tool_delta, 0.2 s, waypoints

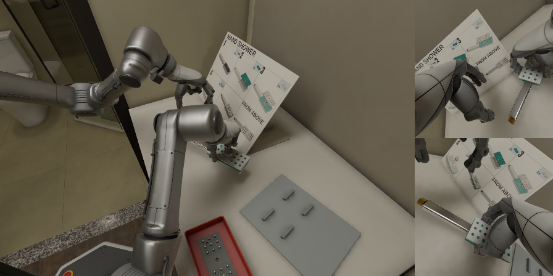R 17 487 432, -5 100 4, 61 0 79, 52, tips 13 15 134, 26 83 135, 8 83 136, -11 47 60. L -60 403 549, 0 100 0, -93 0 -36, 69, tips 12 -8 134, 25 -93 135, 7 -93 135, -11 -43 71. Base. Camera 565, -4 71 71, 100 5 0

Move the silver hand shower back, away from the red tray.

R500500499500500500485t503537491i497482496m498481494r500500500 L500500500500500500501t500499500r500500500 B507495501
